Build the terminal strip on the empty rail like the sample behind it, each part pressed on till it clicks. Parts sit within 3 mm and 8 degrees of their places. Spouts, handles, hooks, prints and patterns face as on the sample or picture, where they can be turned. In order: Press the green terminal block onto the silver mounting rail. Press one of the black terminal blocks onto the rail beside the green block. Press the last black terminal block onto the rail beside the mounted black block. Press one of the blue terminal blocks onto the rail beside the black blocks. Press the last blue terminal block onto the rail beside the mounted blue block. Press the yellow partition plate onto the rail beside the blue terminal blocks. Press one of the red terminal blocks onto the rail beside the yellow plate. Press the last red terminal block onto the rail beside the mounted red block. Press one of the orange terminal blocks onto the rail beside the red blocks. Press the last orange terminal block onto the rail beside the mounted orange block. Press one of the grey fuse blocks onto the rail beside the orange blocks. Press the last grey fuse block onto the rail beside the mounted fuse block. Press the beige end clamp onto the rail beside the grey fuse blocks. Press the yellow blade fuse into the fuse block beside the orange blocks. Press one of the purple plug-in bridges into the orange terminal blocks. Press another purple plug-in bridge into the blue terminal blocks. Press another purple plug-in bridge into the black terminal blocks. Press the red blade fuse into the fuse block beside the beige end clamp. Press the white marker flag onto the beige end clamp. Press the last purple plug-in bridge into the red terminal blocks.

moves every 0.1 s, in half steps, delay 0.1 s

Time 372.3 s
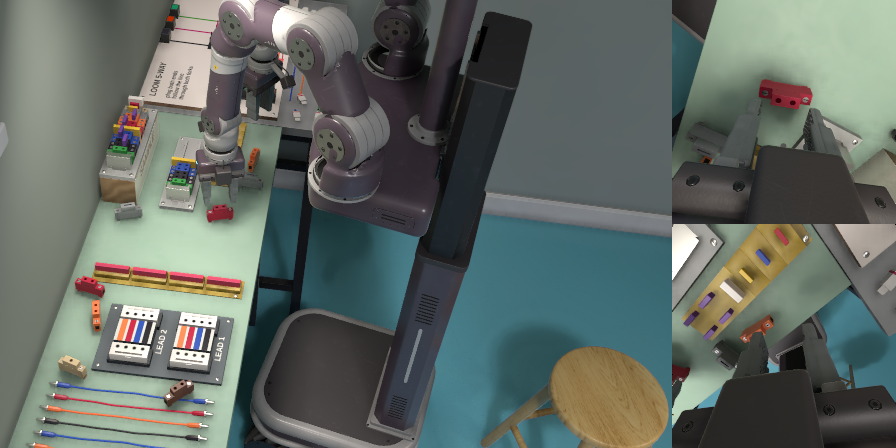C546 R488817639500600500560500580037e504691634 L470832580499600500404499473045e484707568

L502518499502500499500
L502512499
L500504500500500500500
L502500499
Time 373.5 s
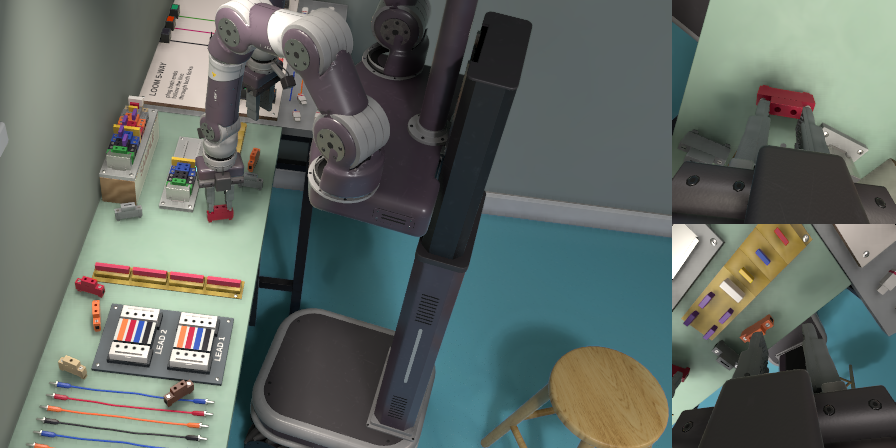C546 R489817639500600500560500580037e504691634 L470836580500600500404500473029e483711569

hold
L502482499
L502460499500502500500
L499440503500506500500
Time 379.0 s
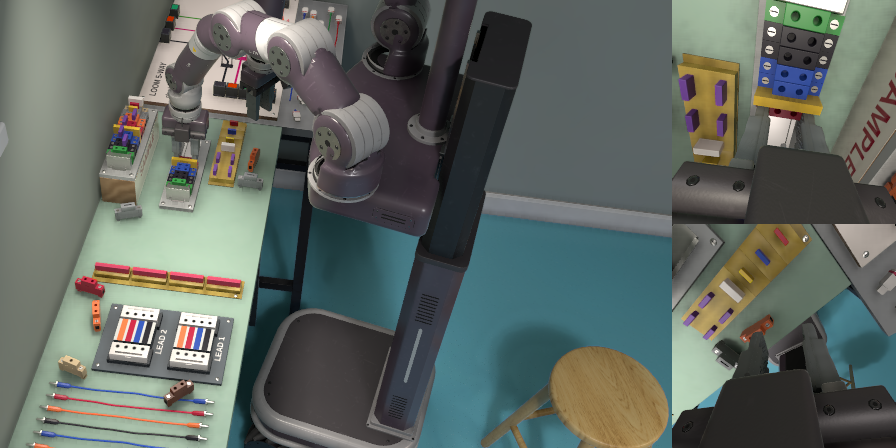C546 R489817639500600500560500580037e504691634 L449833614500600501400500508029e480722581

L501498497500500500510
L501498497500500500508
hold
L502488499
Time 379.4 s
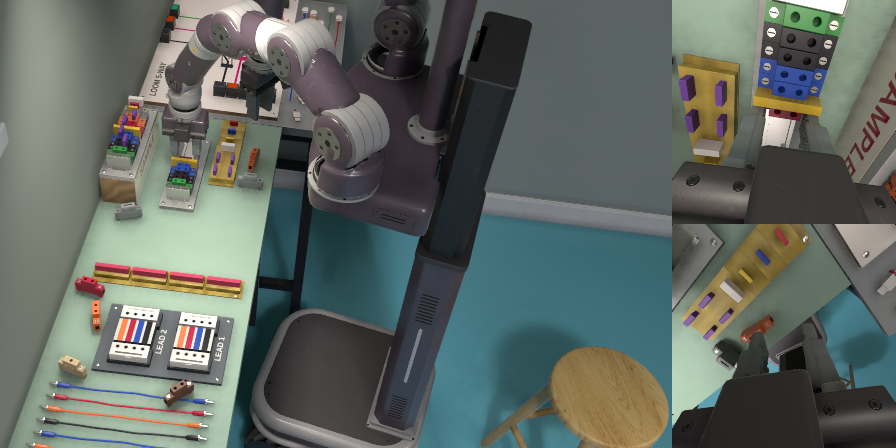C546 R489817639500600500560500580037e504691634 L449833614500600501400500508037e480722581

L502472499
L499462489500510500500
L496462475500524500500
L490472462500538500500
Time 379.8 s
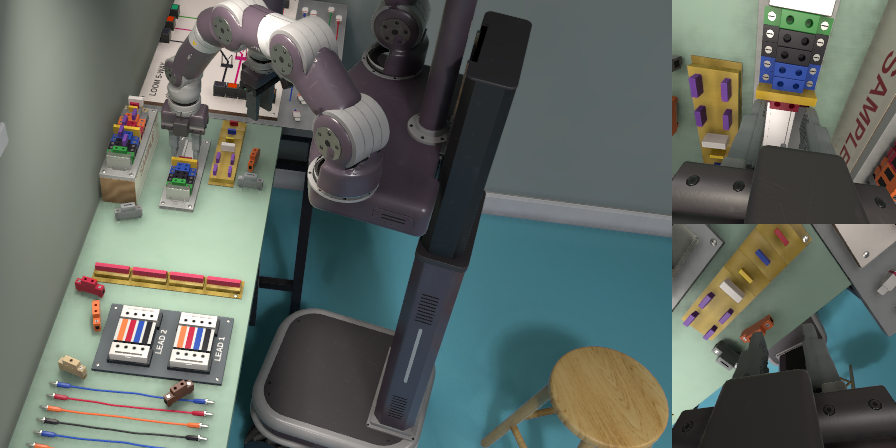C546 R489817639500600500560500580037e504691634 L449828613500600501401500513037e480718580

L486486449499550498519
L482494442499558498500
L483496439500560500500
L483498439500560500500
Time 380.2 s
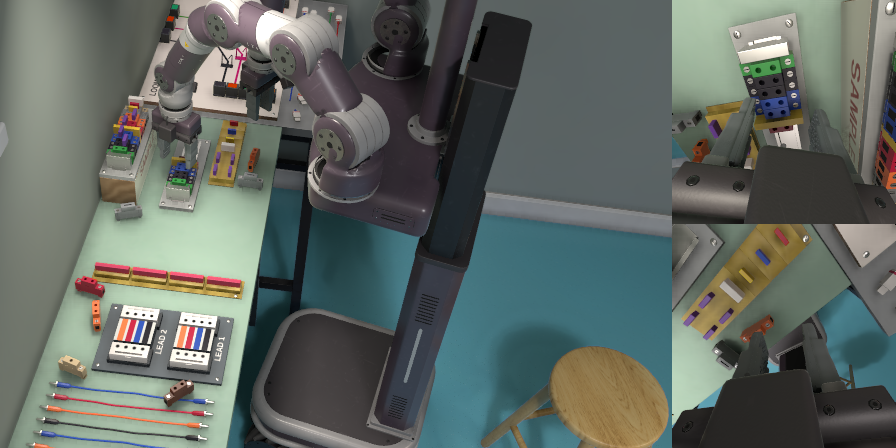C546 R489817639500600500560500580037e504691634 L445825602501600501412500548056e477713575

L483498439498560501500
L481498440498560501500
L481498440500560500500
L481500440500560500500
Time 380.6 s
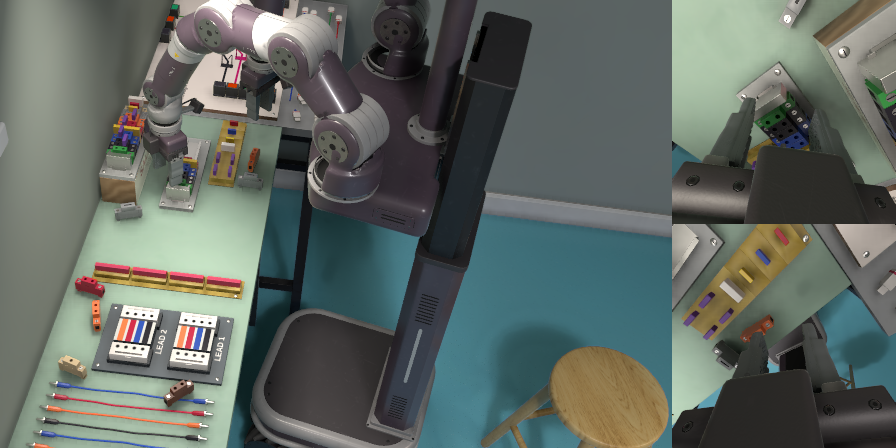C546 R489817639500600500560500580037e504691634 L441825590500600501442500581056e474710568

L481500440498560501500
L479498441498560501500
L479498441500560500500
L479498441500560500500
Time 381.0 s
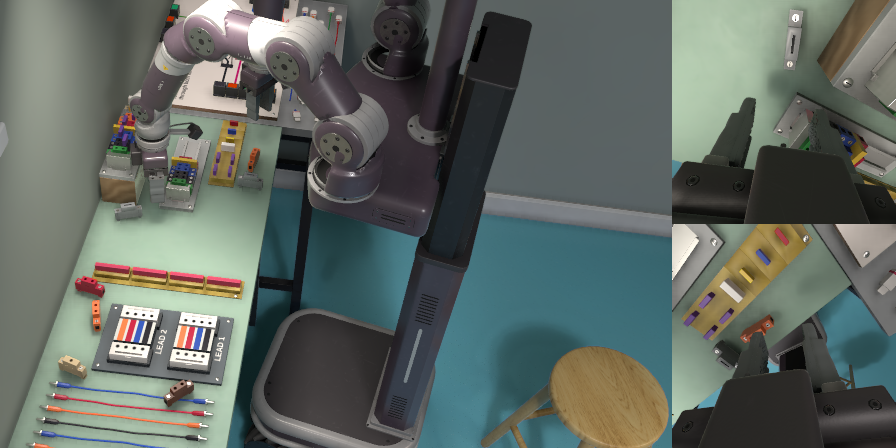C546 R489817639500600500560500580037e504691634 L436825577500600500482500598056e470709560

L479498441498560501500
L478498442498562501500
L478498442498562501500
L478498444500560500500
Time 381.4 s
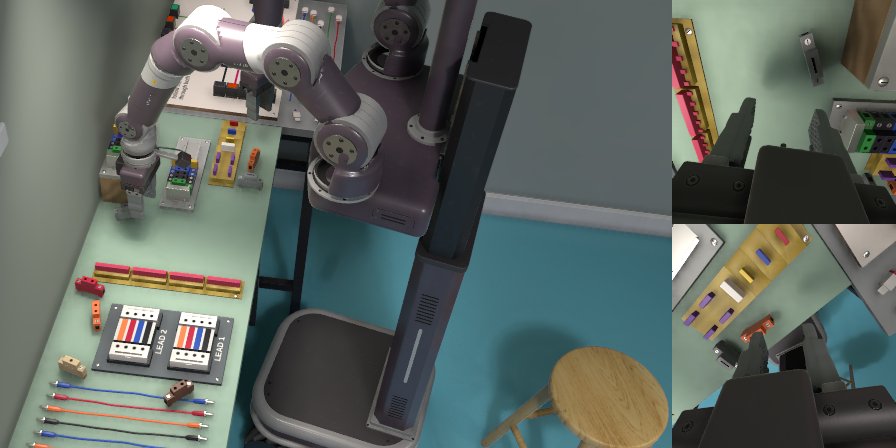C546 R489817639500600500560500580037e504691634 L431825564500600500527500596056e467709552

L478498444500560500500
L478500444498560501500
L478500444498560501500
L479500445500560500500
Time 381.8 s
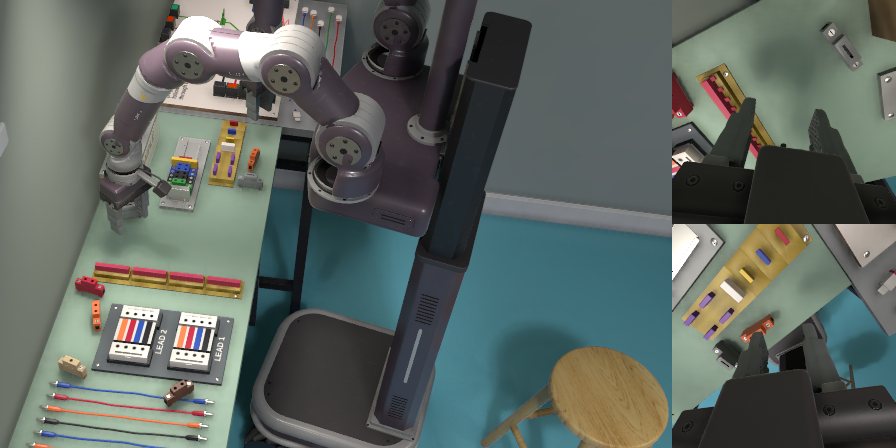C546 R489817639500600500560500580037e504691634 L426825552500600500566500576056e464709544

L479500445500560500500
L479500445498560501500
L479500445498560501500
L479502445500560500500
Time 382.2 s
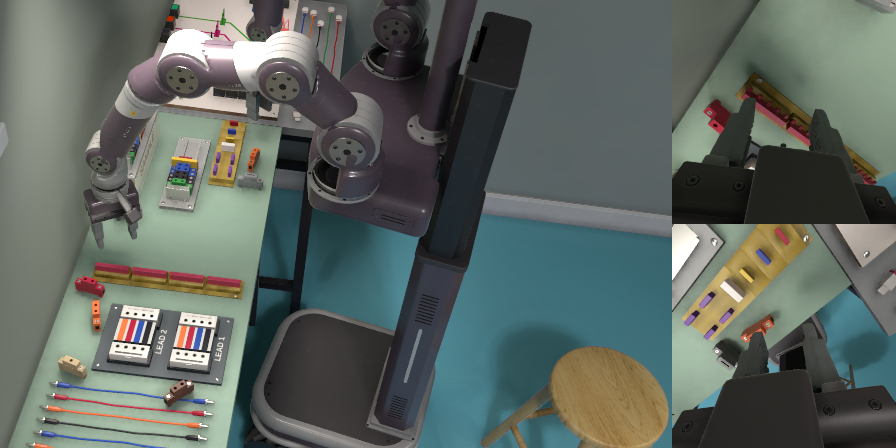C546 R488817639500600500560500580037e504691634 L421826541500600500592500540056e461711537

L479504445500560500500
L482504446501560502500
L483506448499558503500
L485506456498550501500
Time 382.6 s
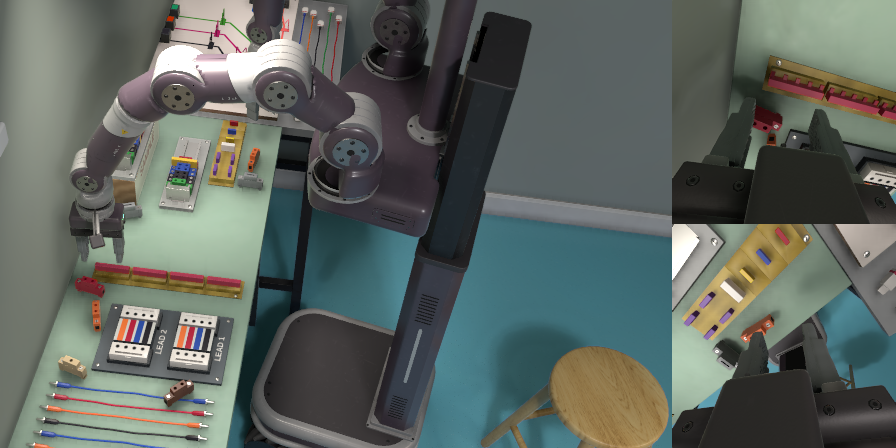C546 R488817639500600500560500580037e504691634 L417827529500600501600500497056e459714529

L487506466500540500500
L494504479500526500500
hold
hold
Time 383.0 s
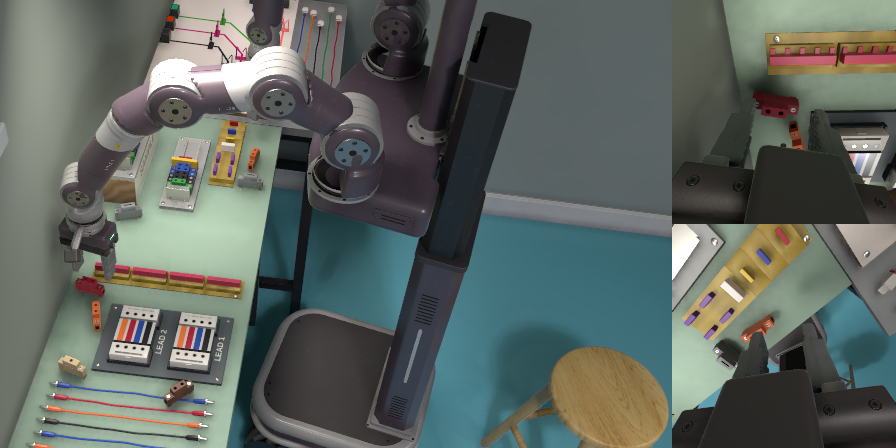C546 R488817639500600500560500580037e504691634 L414828523500600501596500472056e458717524

hold
hold
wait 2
L504496503
hold
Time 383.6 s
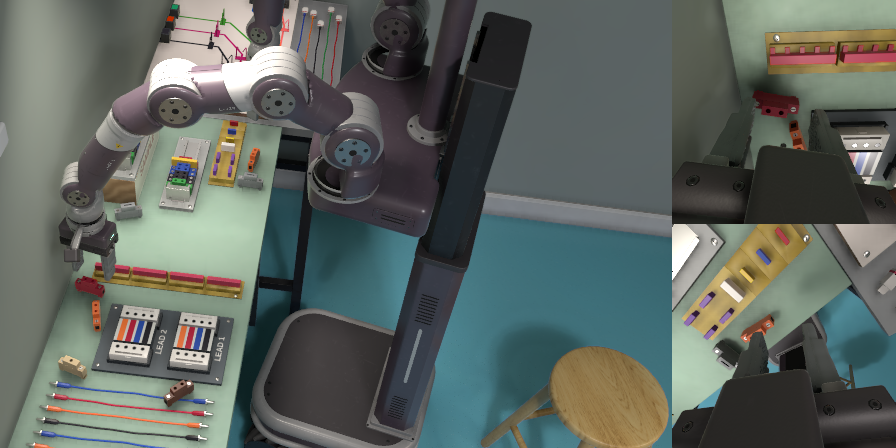C546 R488817639500600500560500580037e504691634 L414828523500600500596500472056e458717524

hold
L503500501
L500508500
L500514500
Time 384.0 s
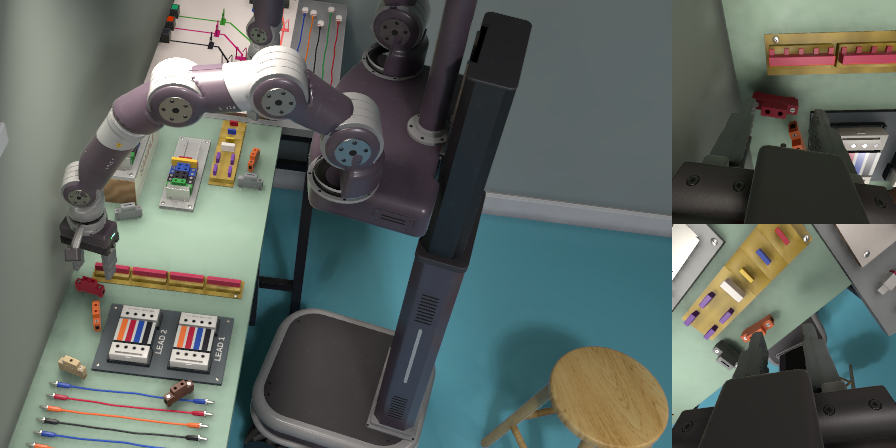C546 R489817639500600500560500580037e504691634 L415828523500600500596500472056e458717525

L503520501
L503524501501498502500
L503522501
L502518499
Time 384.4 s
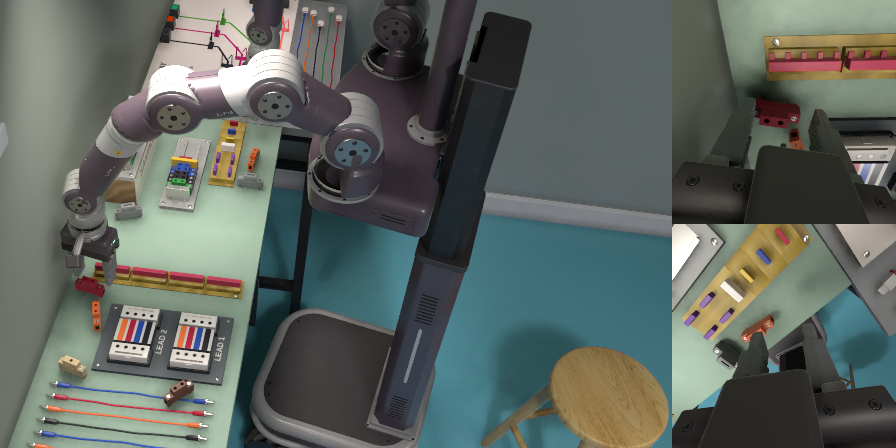C546 R488817639500600500560500580037e504691634 L414833523500600501596501473056e457720525

L502512499
hold
L503500501
L501498502500500500460
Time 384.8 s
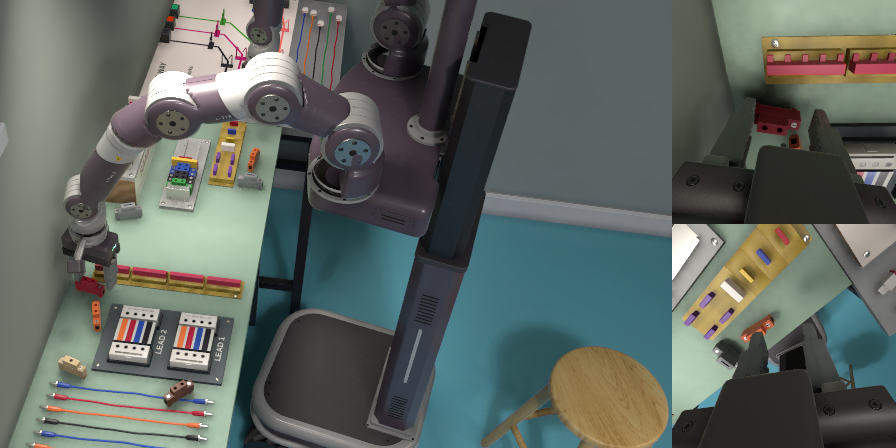C546 R488817639500600500560500580037e504691634 L414836523500600501596501473056e457723524

L501498502500500500460
L503498501500500500460
L503498501500500500471
L502498499
hold
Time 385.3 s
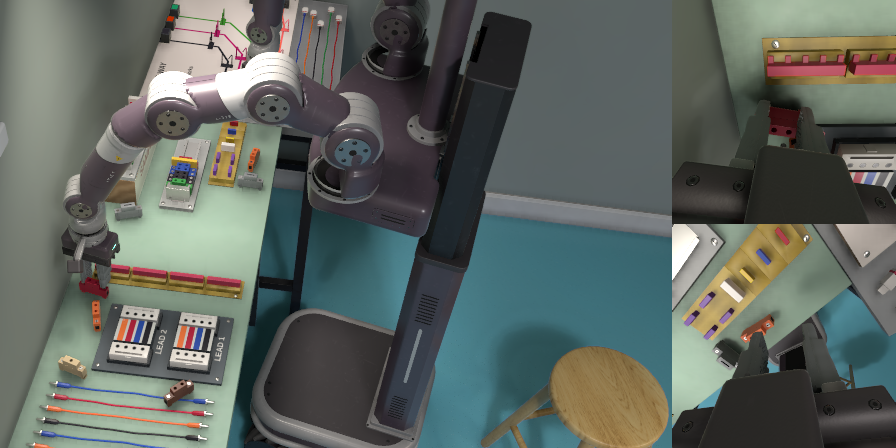C546 R488817639500600500560500580037e504691634 L414836523500600501596500473029e457723525

hold
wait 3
L503478501
L503458501
L504434507500498500500
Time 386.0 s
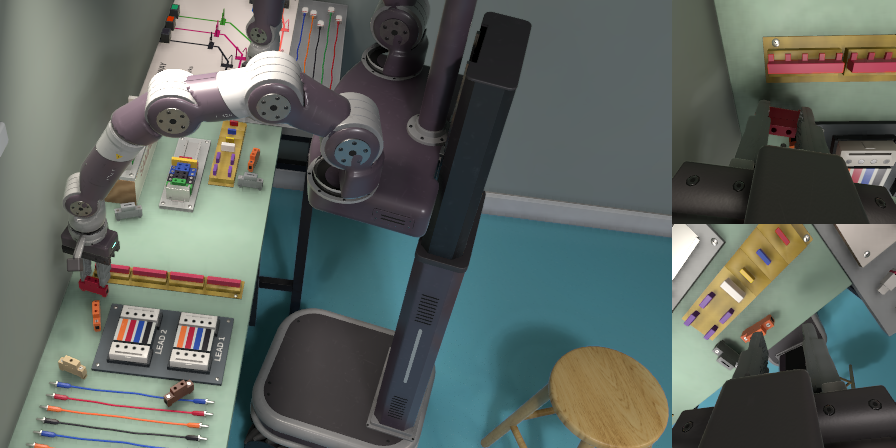C546 R488817639500600500560500580037e504691634 L414833523499600501596501473029e457722524

L510422520
L522422554499496498500
L536436589499494498500
L543462613500492500500
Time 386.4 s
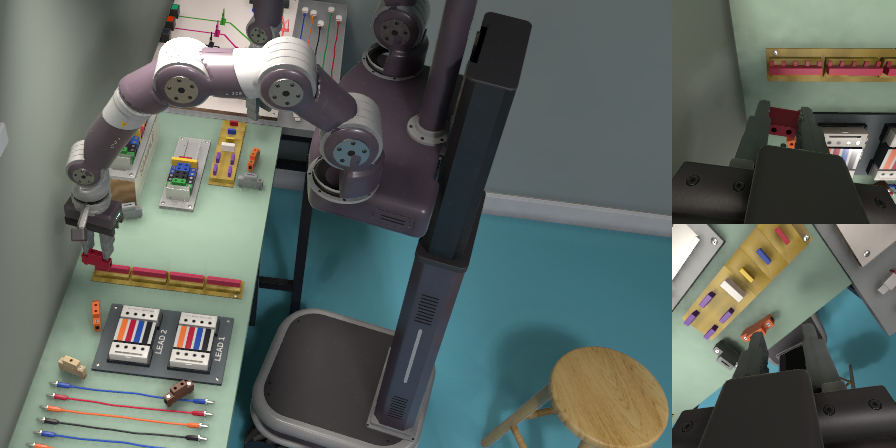C546 R489816639500600500560500580037e504691634 L417819531499600500597501475029e461709528

L546484622502492499500
L547496624502494499500
L547498624502494499500
L549500625502492499500
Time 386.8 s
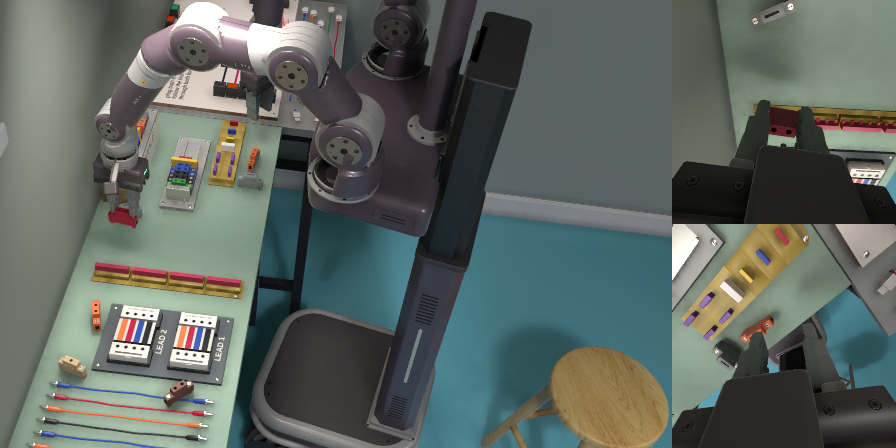C546 R488817639500600500560500580037e504691634 L426815556499600500598501480029e466702543

L549500625502492499500
L549500625502494499500
L548500626502494499500
L547502624502494499500
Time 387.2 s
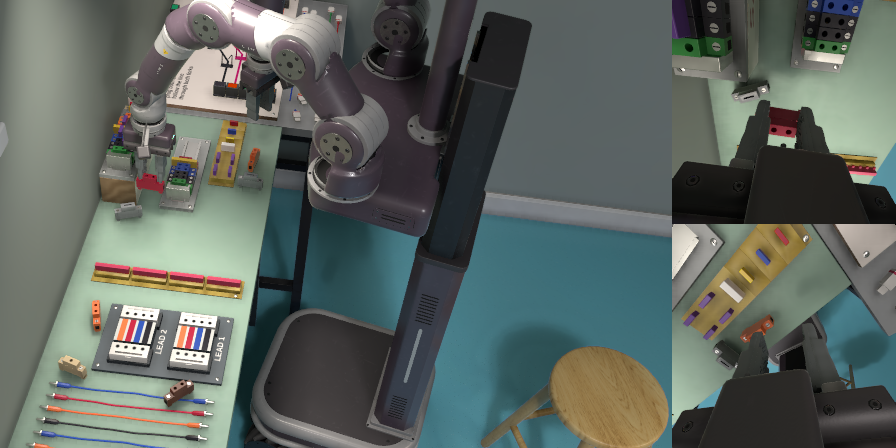C546 R489817639500600500560500580037e504691634 L437815582500600500599500485029e472702559

L546504622502494499500
L546506618502494499500
L541508609502494499500
L533510584502494499500
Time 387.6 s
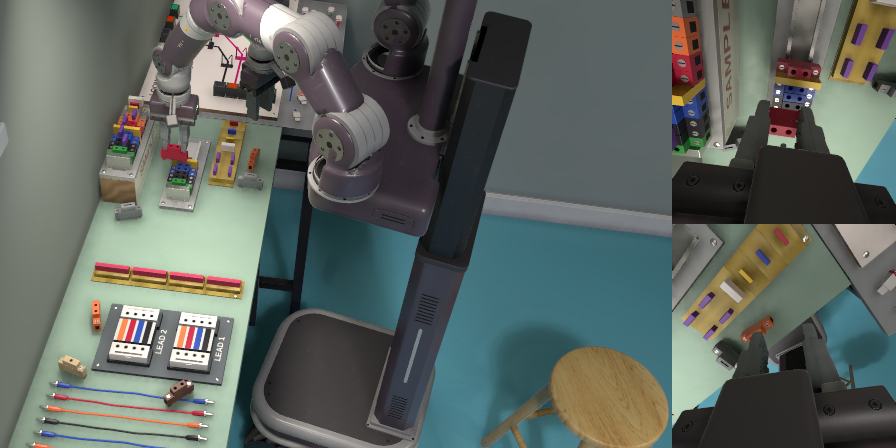C546 R489817639500600500560500580037e504691634 L446816608500600500599500490029e479706574

L523510555503496501500
L512506528
hold
hold
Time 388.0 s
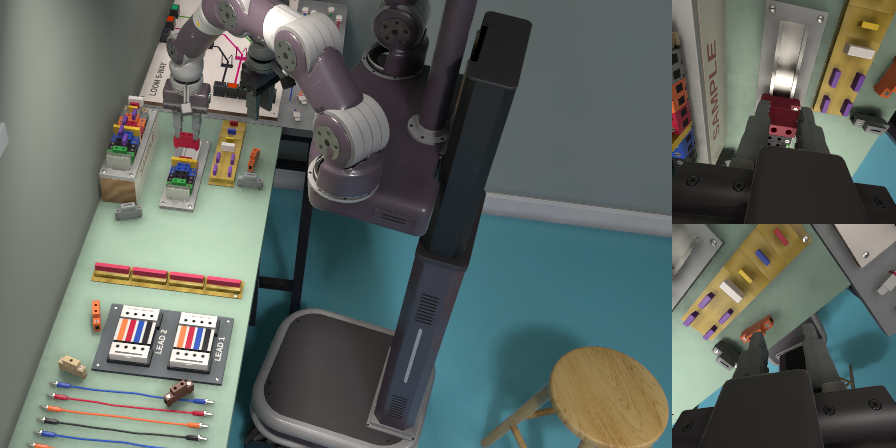C546 R489817639500600500560500580037e504691634 L450818618500600501600500492029e482711581

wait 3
L501498497
hold
hold
L501498497
hold
L501500497
L502508499
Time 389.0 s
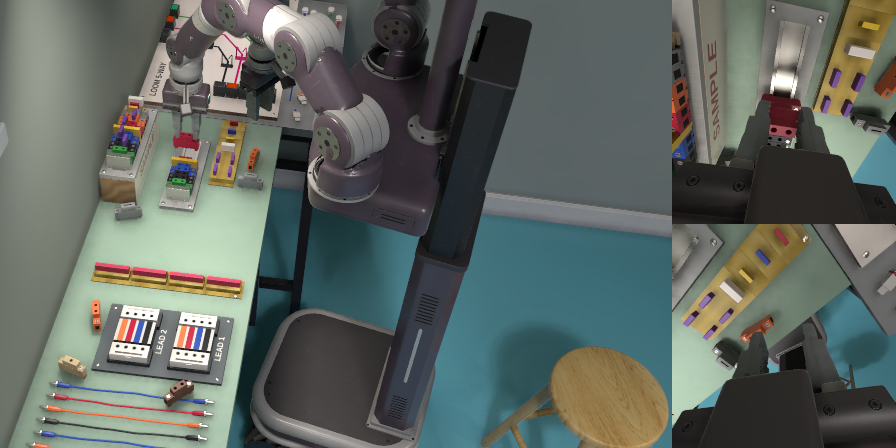C546 R489817639500600500560500580037e504691634 L450818618500600501600500492029e482711581

L502516499
L502526499
L500532500502500499500
L501534497
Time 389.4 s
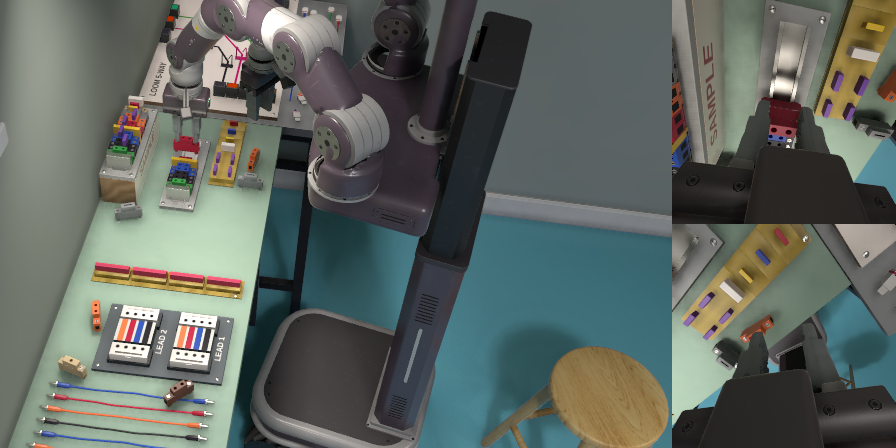C546 R489817639500600500560500580037e504691634 L450822618500600501600500492029e481714582

L500532496
L502528495
L503524496
L503518496
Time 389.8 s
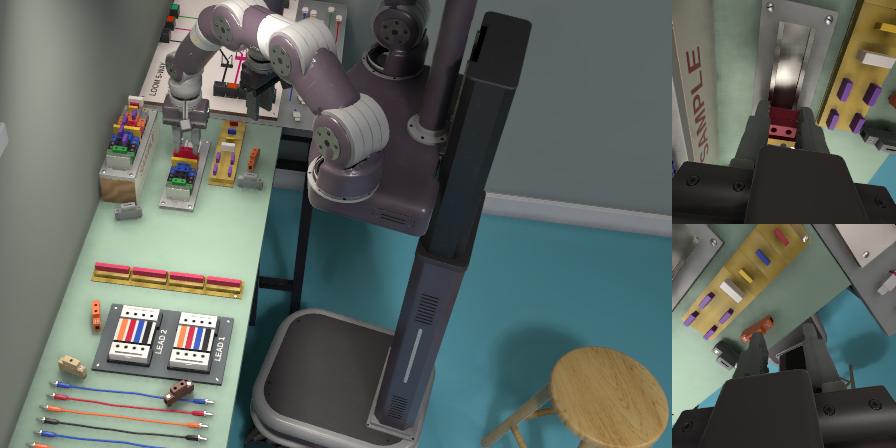C546 R489817639500600500560500580037e504691634 L449829618501600501600499492029e480720583

L501514497
L499512498
L502514499
L502516499
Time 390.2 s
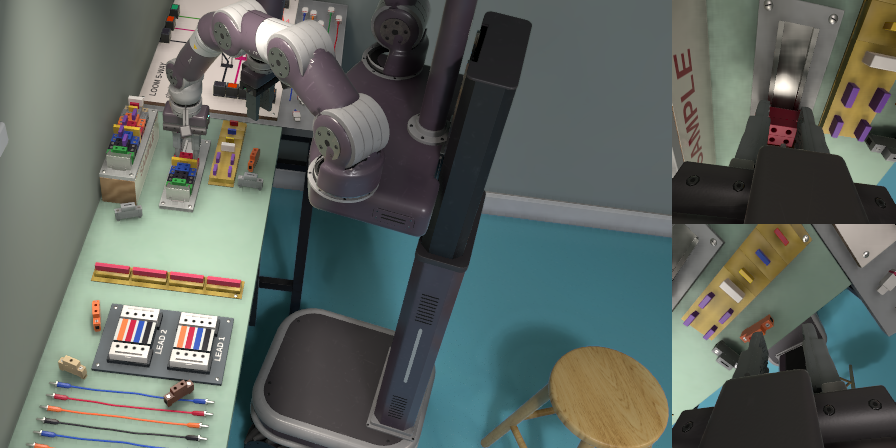C546 R489817639500600500560500580037e504691634 L449833617501600501600499492029e480723583

L502522499
L502528499
L502528499
L502524499
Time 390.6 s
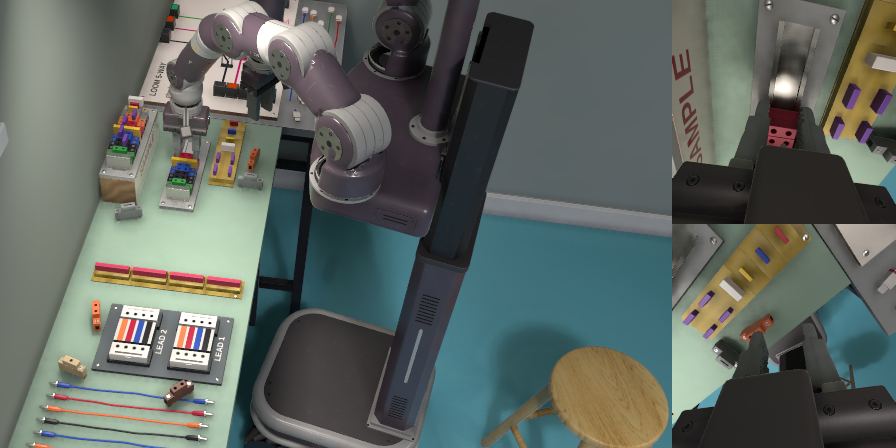C546 R489816639499600500560500580037e504691634 L449833617500600501600500492030e480724583

L502514499
L501504497
L501496497
L502494499
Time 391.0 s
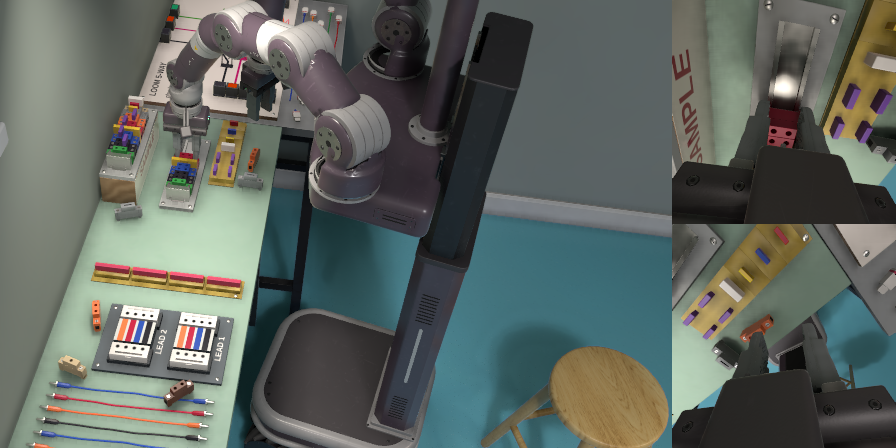C546 R489817639500600500560500580037e504691634 L449833617500600501600500492029e480724583

hold
hold
L503498496500500500500
hold
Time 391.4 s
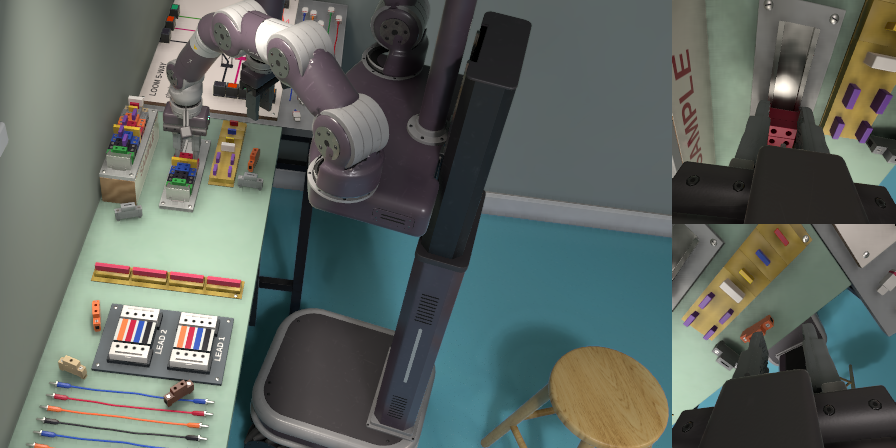C546 R489817639500600500560500580037e504691634 L449833617500600501600500492029e480723583

hold
hold
L503498496500500500510
L503498496500500500508
hold
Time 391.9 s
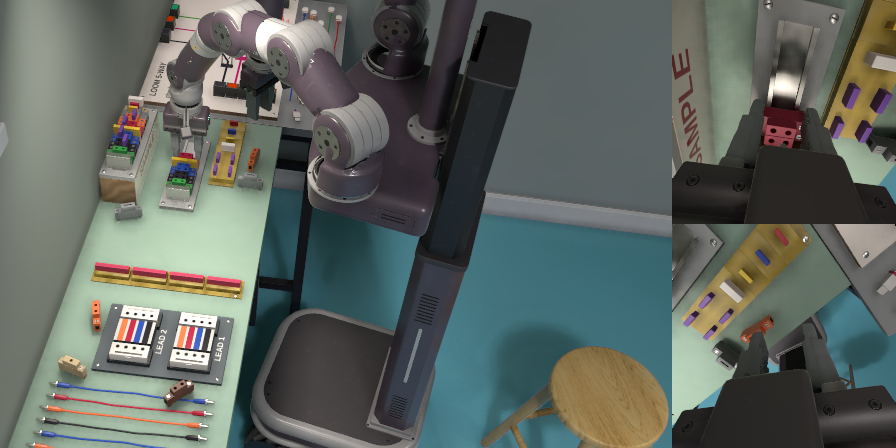C546 R489817639500600500560500580037e504691634 L450833617500600501600500492039e480723583

hold
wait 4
R501502493500496500508 L502490499
R496514479500486500500 L500472500
R493528463500472500500 L495460485500492500500
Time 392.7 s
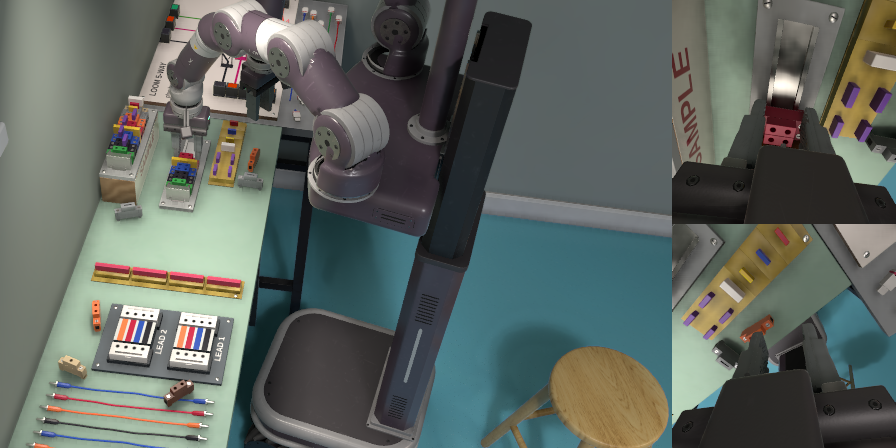C546 R489817639500600500559500581040e504691634 L450833617500600501600500492037e480722583

R489542447500458500500 L487462451500476500500
R486546440501454502500 L478474415500460500500
R486538449501460502500 L470486392500450500500
R491524464501472502500 L468494382500446500508
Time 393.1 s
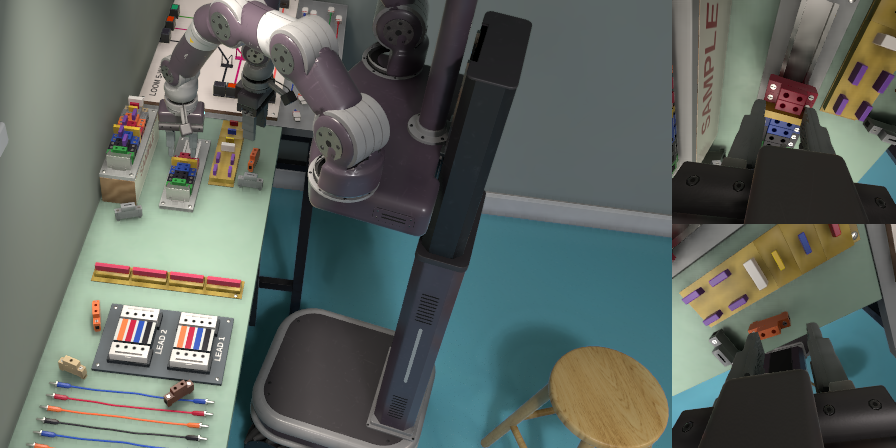C546 R486825629500600500536500593045e498699627 L447826608500600501600500508037e478714577

R498510483 L468496377500444500500
R500502496 L468498377499444498500
R502498499500500500500 L468500377497444499500
R502498499 L466500378497444499500
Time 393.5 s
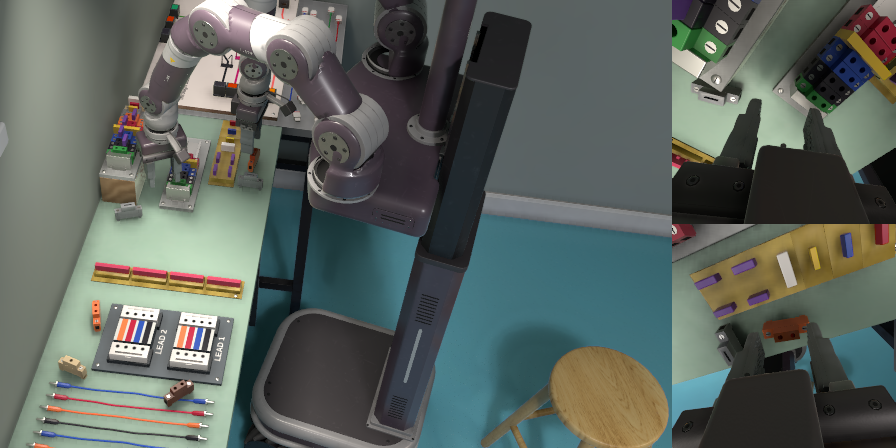C546 R485829625499600500524500597045e496702623 L439825583500600502588499547045e471709563

L466500378498444501500
L466500378498442501500
L466498378497442499500
L466498378497444499500
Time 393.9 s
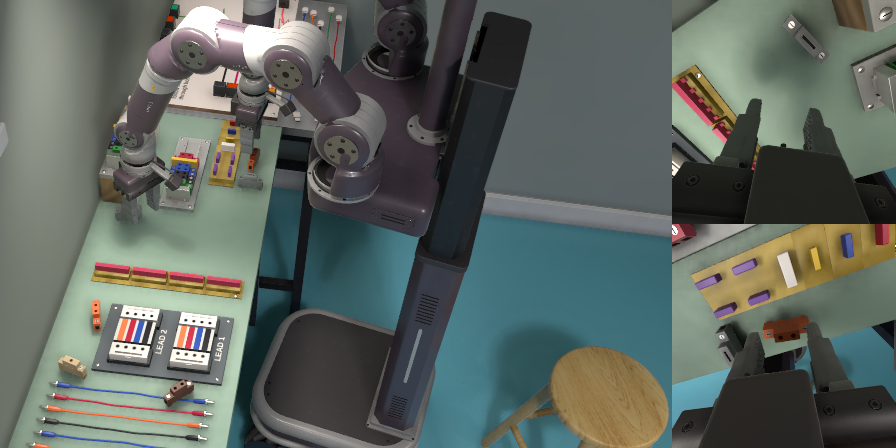C546 R485829625500600500524500597045e496702623 L431825558499600502562499578045e465707547

L466500378498444501500
L466502378498444501500
L466504378498444501500
L468504382497446499500
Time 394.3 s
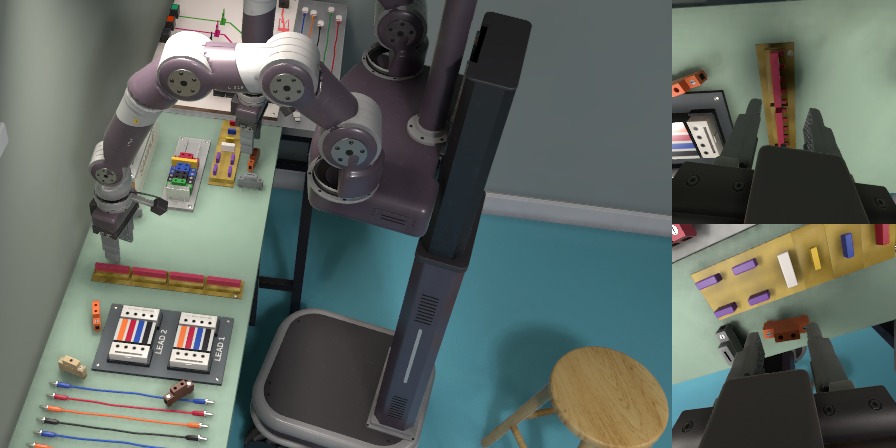C546 R485829625500600500524500597045e496702623 L424825532500600501526499597045e462709530

L469508390497448499500
L474510403498454501500
L480510429498466501500
L488506454498480501500
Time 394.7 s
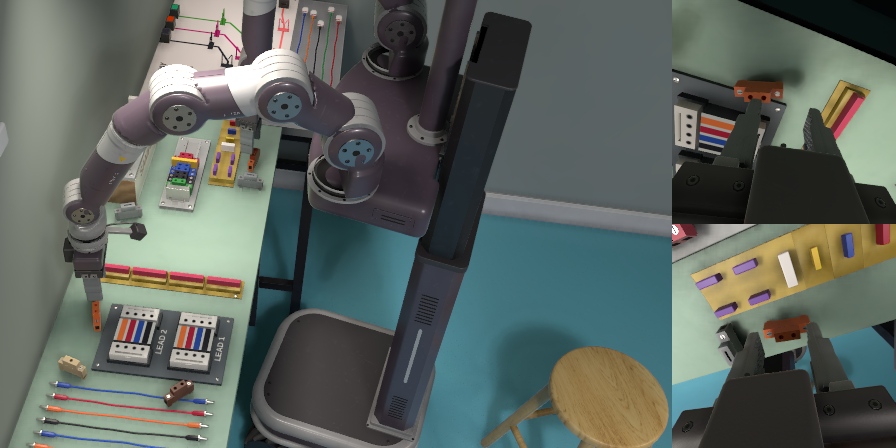C546 R485829625500600500524500597045e496702623 L417827509500600501488499599045e459715516

L496504479498490501500
L500500496
hold
hold
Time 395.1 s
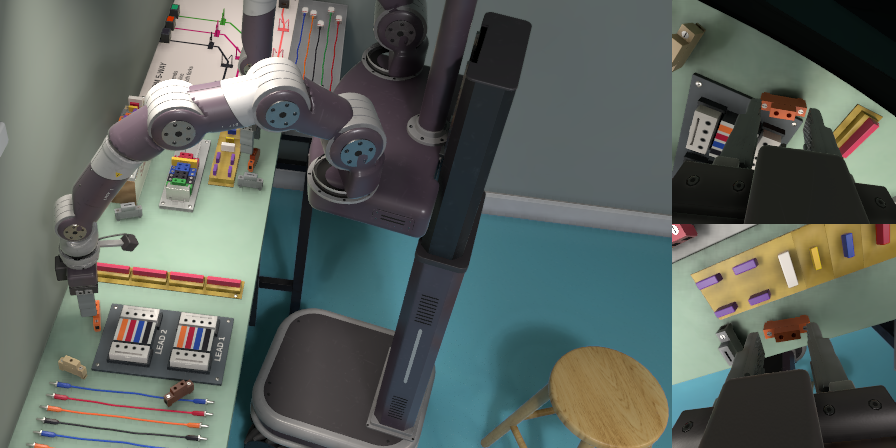C546 R485829625500600500524500597045e496702623 L415829503500600501479499598045e459718512

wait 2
R502500504 L502496504
L503496505
hold
R503498501
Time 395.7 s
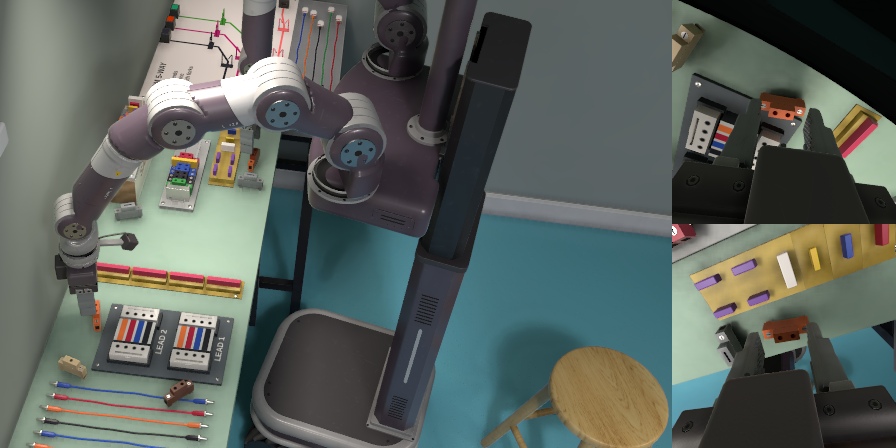C546 R485829625500600500524500597045e496702623 L415828504500600501479499598045e459717513

hold
hold
R503506501
R503514501 L503498501
R504520503
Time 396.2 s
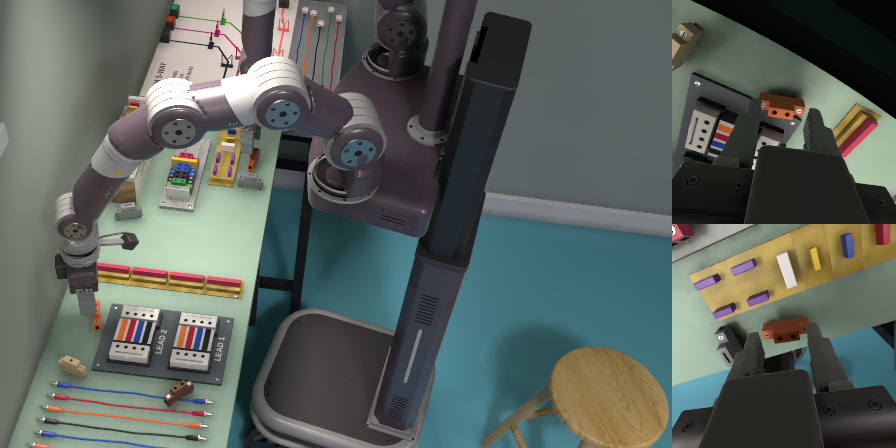C546 R485830625500600500524500597045e496703623 L415828504500600501479499598045e459717513

R501522502
R503522501
R501520502
R503514501
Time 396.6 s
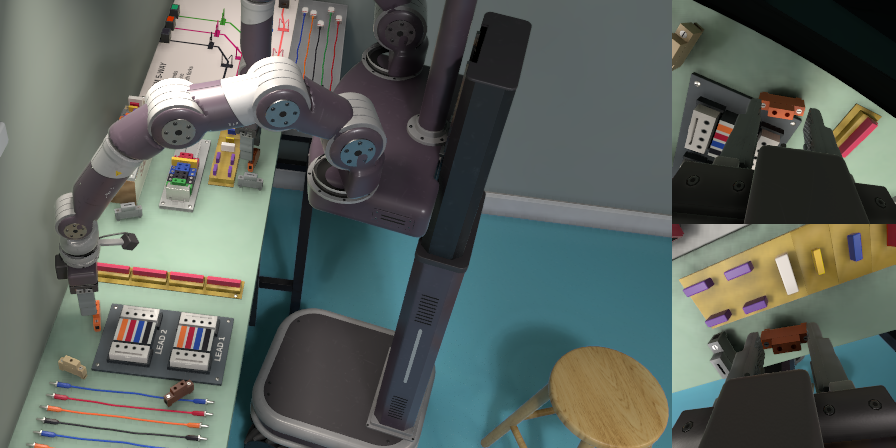C546 R485835625500600500524500597045e494707624 L415828504500600501479499598045e459717513

R503506501
R503502501
hold
hold
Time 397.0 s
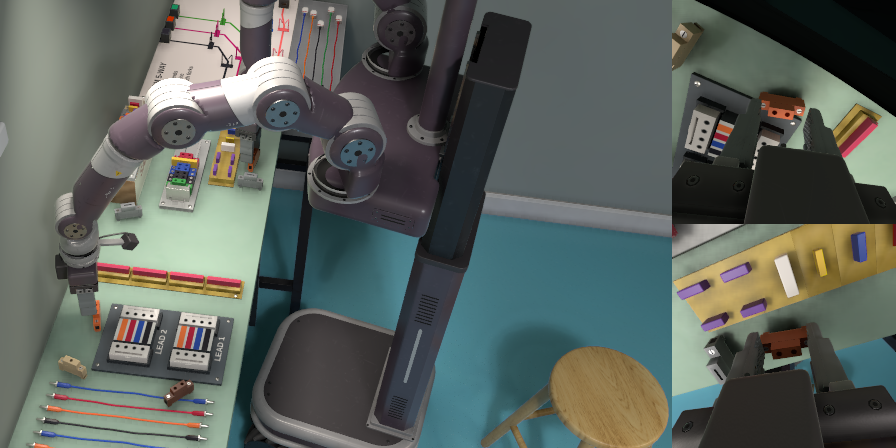C546 R485836625500600500524500597045e494709624 L415828504500600501479499598045e459717513

R503498501498498501460
R503498501498498501460e518502500
R501498502500500500462
hold
hold
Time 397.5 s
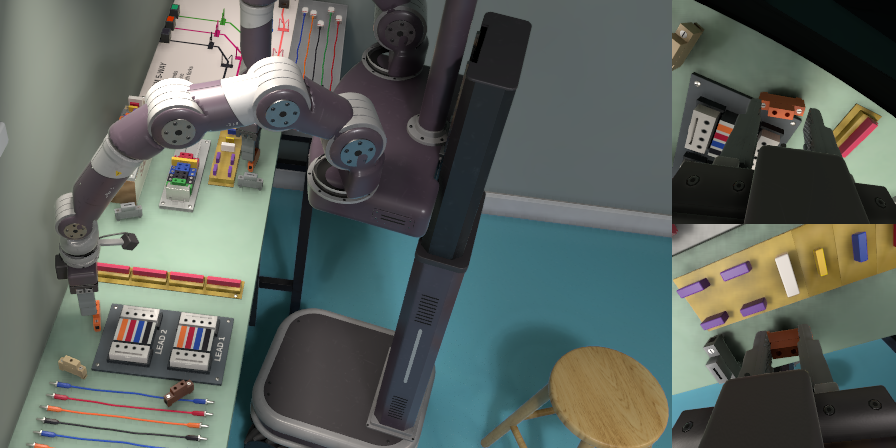C546 R485836625500600500524500597029e493709624 L415828504500600501479499598045e459717513

hold
R503484501
R503468501498502501500
R502452499500516500500
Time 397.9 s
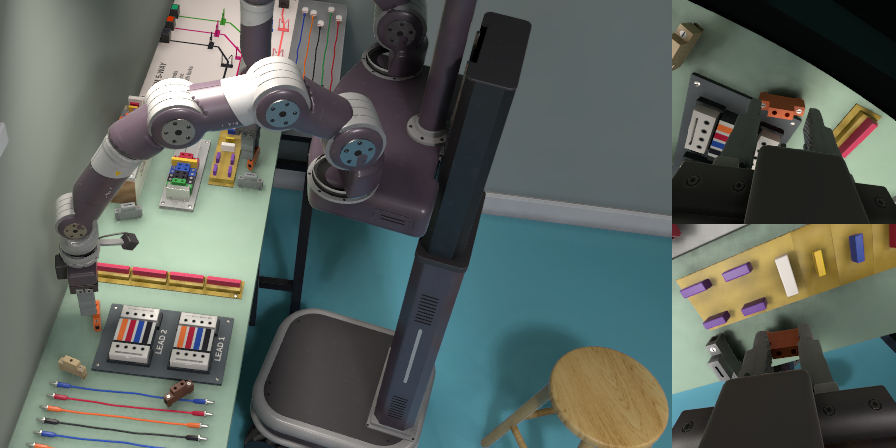C546 R485834625499600500524500597029e494708624 L415828504500600501479499598045e459717513

R498440501500534500500
R488436499500548500500
R477440498500556500500
R462452495499558498500
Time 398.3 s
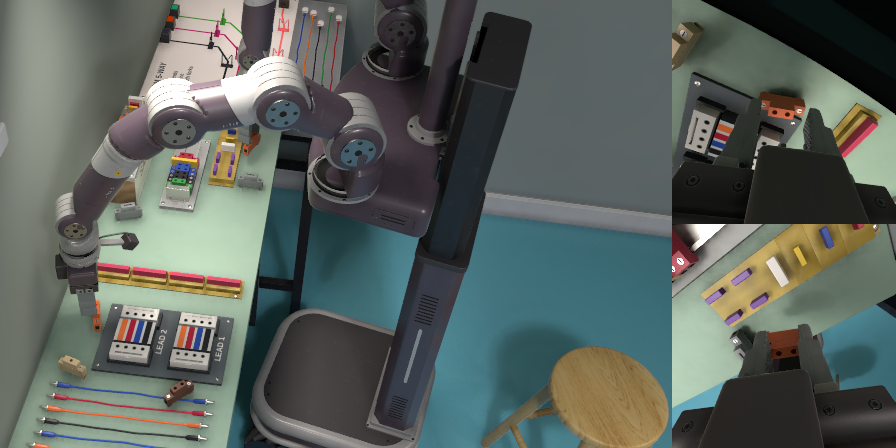C546 R483822625499600500549500587029e497697623 L415828504500600501479499598045e459717513

R452466493497558499500
R443482493498558501500
R436494494500560500500
R434500493500562500500
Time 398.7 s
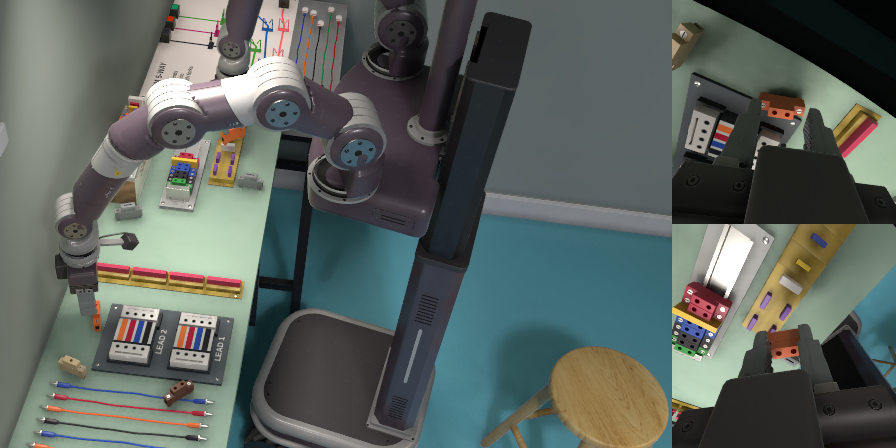C546 R472816623500600500581500558029e498693622 L415828504500600501479499598045e459717513

R433502491499562503500
R436506492499560503500
R437508496500560500500
R449508496500550500500
